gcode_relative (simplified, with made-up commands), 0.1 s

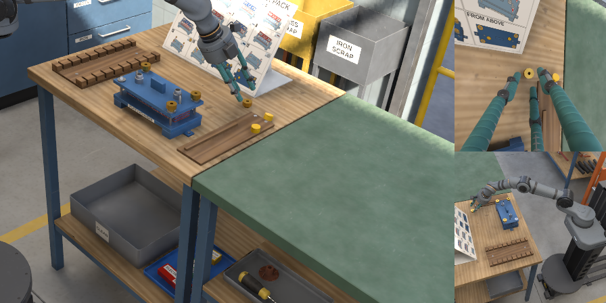R 718 -466 918, 42 -30 -86, 64 -57 51, 44. Base. Camera -559 -1476 1812, 64 52 -57, 68 -73 10

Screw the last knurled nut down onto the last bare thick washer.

G91 G1 X2.3 Y-0.5 Z-2.4 A-0.7 B0.0 C0.9 S44.3
